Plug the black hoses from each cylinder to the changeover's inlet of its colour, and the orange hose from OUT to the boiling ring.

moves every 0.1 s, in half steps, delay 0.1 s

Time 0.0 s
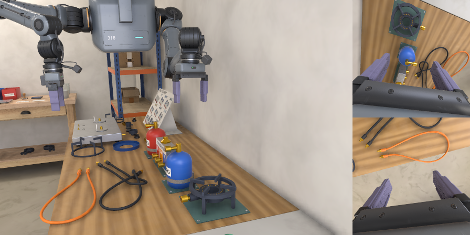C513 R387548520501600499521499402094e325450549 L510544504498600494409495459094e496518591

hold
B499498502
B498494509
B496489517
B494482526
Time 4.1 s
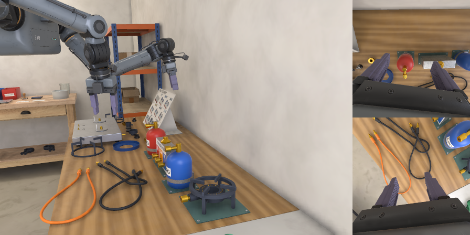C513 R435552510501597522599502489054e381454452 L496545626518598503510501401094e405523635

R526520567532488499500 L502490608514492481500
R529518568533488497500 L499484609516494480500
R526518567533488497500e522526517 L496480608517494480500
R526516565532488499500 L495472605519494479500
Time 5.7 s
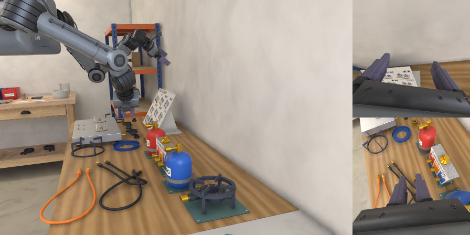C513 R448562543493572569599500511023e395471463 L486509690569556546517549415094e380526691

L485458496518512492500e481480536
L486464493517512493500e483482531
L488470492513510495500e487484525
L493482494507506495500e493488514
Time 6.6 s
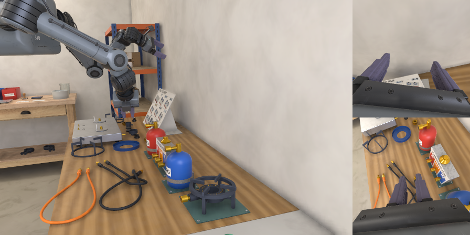C513 R448562543493572569599500510023e395471463 L482499688578543545512560421094e375520701

R500514500e500512500 L500514500e498518496
R500526500e500524500 L500526500e500528496
R500534500e500534500 L500534500e501536497
R500542500e500542500 L500542500500500500500e498540501
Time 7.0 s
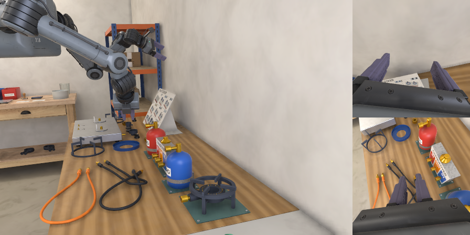C513 R448565543493572569599500510023e395473463 L482502688578544545512560421094e374523701

R500550500e501548502 L500552500e493536509
R500556500e501550502 L500556500e492530517
R500548500e500546500 L500548500e496538506
R500544500e500544500 L500544500e500542500
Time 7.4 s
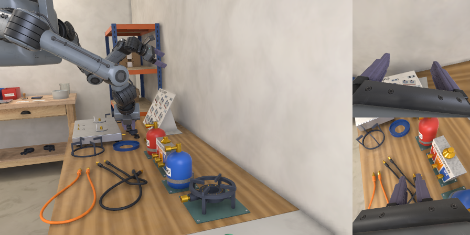C513 R448576543493572569599500511023e395484464 L482513688578544545512560421094e373531704

R500542500e500542500 L499542498e500542500
R500540500e499540498 L500538500e500544496
R500540500e499540498 L500540500e502544495
R499542498e500542500 L502542499e500542500
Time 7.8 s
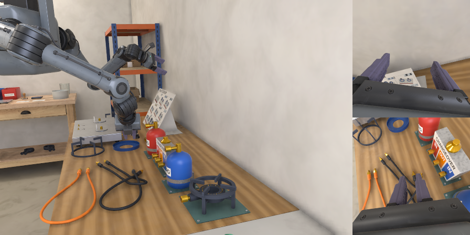C513 R448585543493572569599500511023e395493464 L482522688578544545512560421094e373540704

R500544500e500544500 L501542502e500542500
R498542501e500542500 L500544500e500542500
R500542500e500542500 L500542500e500542500
R500540500e500542500 L500542500e501544497
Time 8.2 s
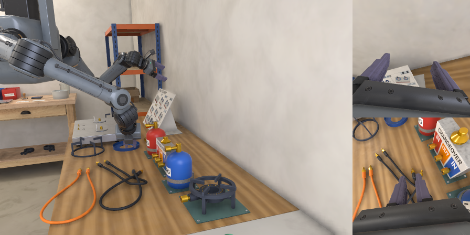C513 R448595543493572569599500511023e395503464 L482532688578544545512560421094e373549704

R500542500e500542500 L500542500e499544498
R500542500e500542500 L500542500e499544498
R500542500e500542500 L500542500e501544497
R500540500e499542498 L500540500e502544495
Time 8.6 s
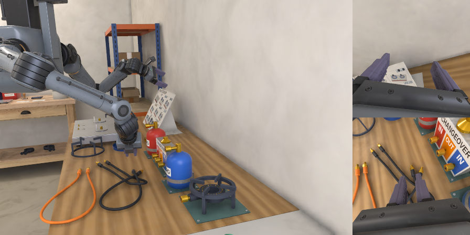C513 R448604543493572569599500510023e395512464 L482542688578544545512560421094e373559704

R500542500e500542500 L500542500e499542498
R500540500e499540498 L500538500e500546496
R500530500e498536496 L500530500e507556482
R502520499e497526497 L500520500e507544482
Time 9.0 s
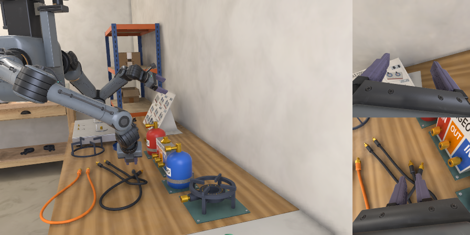C513 R448613543493572569599500510023e395521464 L482550688578544545512560421094e374569703

L499510498e501518493
L500502500
hold
hold
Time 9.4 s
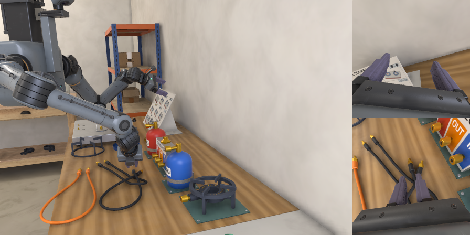C513 R448615543493572569599500510023e395524463 L482553688578543545512560421094e375574701

hold
R497508514497498499500
R495514530493496499500
R494518546491494499500
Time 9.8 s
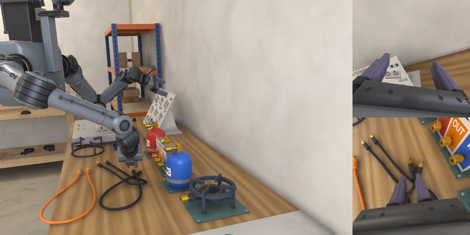C513 R448616544493573568599500511023e395525464 L482553688578544545512560421094e374574701

R493520551488492498500
R494528546488492498500
R495536539493494499500
R495538528
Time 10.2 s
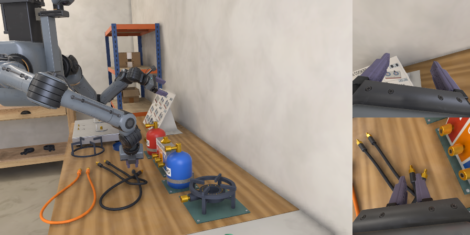C513 R447621554490578562599500516023e402526471 L482553688578543545512560421094e374574701

R496534517
R499524507
R499516503
R501508502
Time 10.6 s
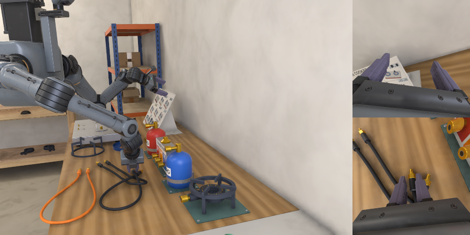C513 R446628559489578561598500518023e404530476 L482553688578543545512560421094e374574701

hold
hold
R500500500498500501477
hold
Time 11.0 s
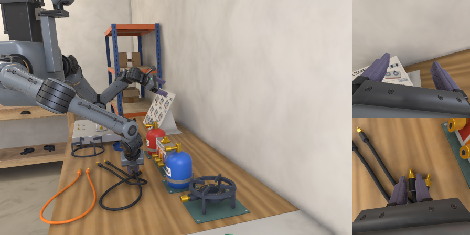C513 R446629559489578561598500518023e404531476 L482553688578544545512560421094e374574701

hold
hold
hold
hold
hold
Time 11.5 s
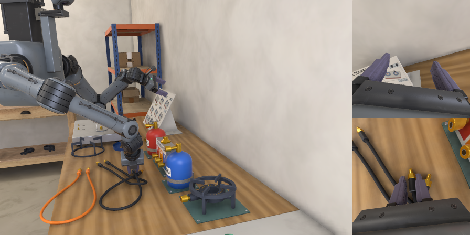C513 R446629559489579561598500518022e405531476 L482553688578544545512560421094e374574701

hold
hold
hold
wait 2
R499480494
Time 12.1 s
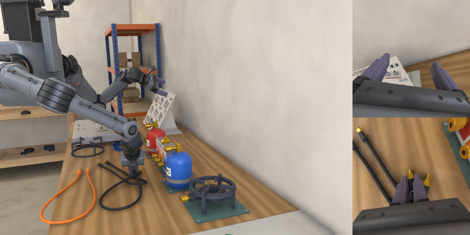C513 R446629559489579561598500518015e405531476 L482553688578544545512560421094e374574701

R501460487502502499500
R506452478502510499500
R505452476504520498500
R507454475505530496500
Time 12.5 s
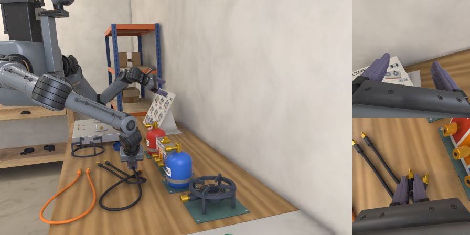C513 R446622556491578562599500514015e402527472 L482553688578543545512560421094e374574701

R508462473505534496500
R509466470506536498500
R510468467506536498500
R511470465506536498500
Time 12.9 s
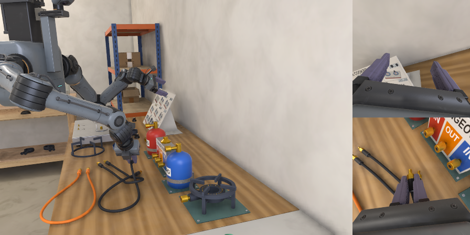C513 R448613550509576564599497489015e391526460 L482553688578544545512560421094e374574701

R510472463505536496500
R510476461505536496500
R511478459507536497500
R512478456507536497500
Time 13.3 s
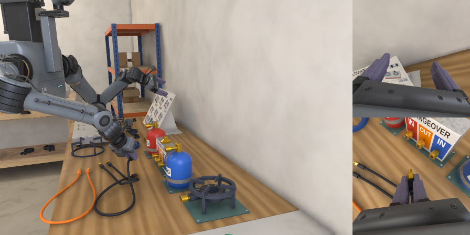C513 R450607542529573562593496463015e380525452 L482553688578544545512560421094e374574701

R510478457505536496500e455490476
R510478457505536496500
R510478457505536496500
R512478458506536498500
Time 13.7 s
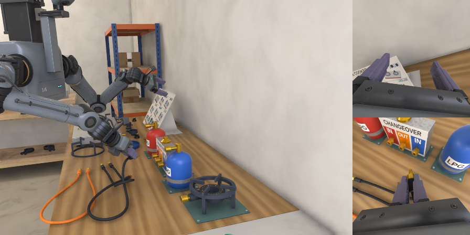C513 R453602533547569555579496438015e369524447 L482553688578544545512560421094e375575701

R515478459506536498500
R521478458505536496500
R525478461505536496500
R530480468506536498500
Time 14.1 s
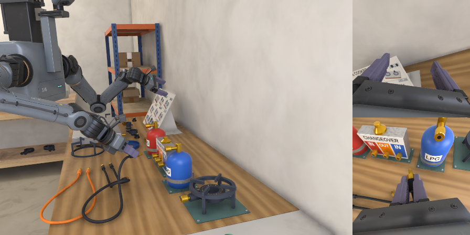C513 R456597523562566543559497419015e362523444 L482553688578544545512560421094e375575701

R537482474506536498500
R541484485503530497500
R543486493503524497500
R539490499502516499500
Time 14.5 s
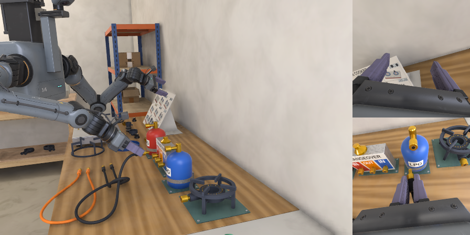C513 R464593518573563528536499407015e364524445 L482553688578544545512560421094e375575701

R534494503
R519496505
hold
hold
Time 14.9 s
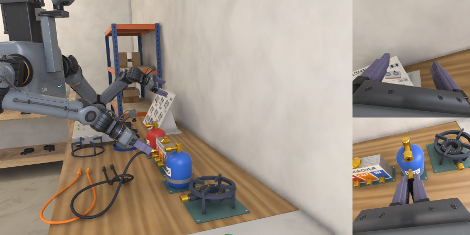C513 R471592518575562523529500404015e369525447 L482553688578543545512560421094e375575701

hold
hold
hold
R512500502e513494505
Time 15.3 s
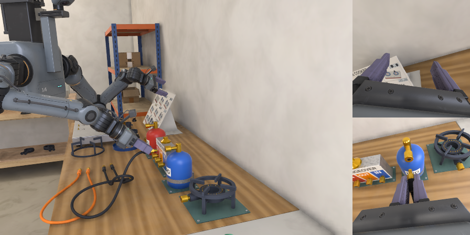C513 R470592518575562523529500404015e369525447 L482553688578543545512560421094e375575701

R524500505
R532498508
R530498509
R525498509
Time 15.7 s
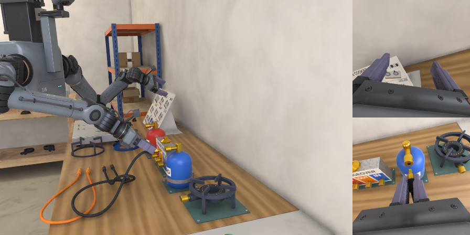C513 R475592519575562523529500404015e373524449 L482553688578543545512560421094e375575701

R522500506
R517500504
R512498503
R512498503499500498500
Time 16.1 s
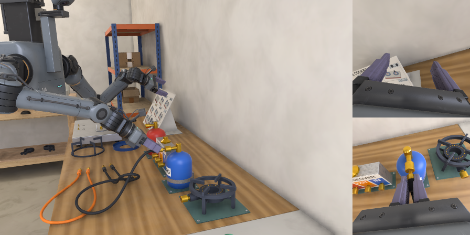C513 R479592520575562523529500404015e377525451 L482553688578544545512560421094e375575701

hold
hold
hold
hold
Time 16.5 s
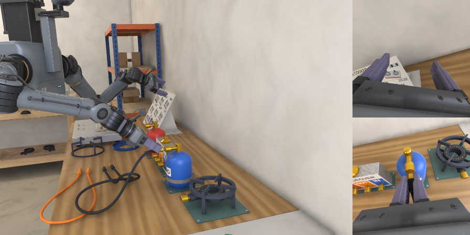C513 R479592521575562523530500404015e378525451 L482553688578544545512560421094e375575701

R518496506
R528494510501500497500
R533492512502500495500
R539490514
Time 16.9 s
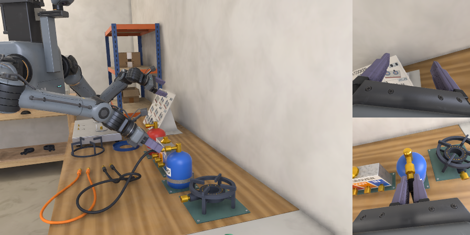C513 R480592521575563523530500405015e379525452 L481554688578544545512560421094e375575701

R543488514
R546488515
R540486513503502492500
hold
